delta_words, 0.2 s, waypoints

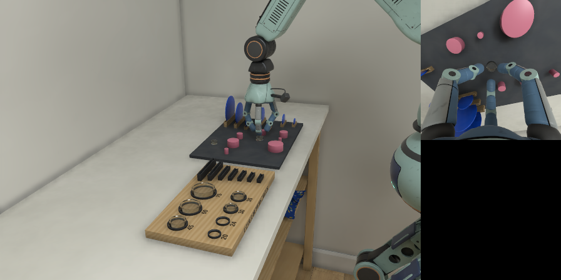R 136 456 1197, 0 100 0, -95 0 -31, 30, tips 0 -23 147, 20 11 147, -20 12 147. Base. Camera 504, -2 38 93, 100 4 0

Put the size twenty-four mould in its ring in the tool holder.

R down 10 near 1 close 1i500500500m500500500
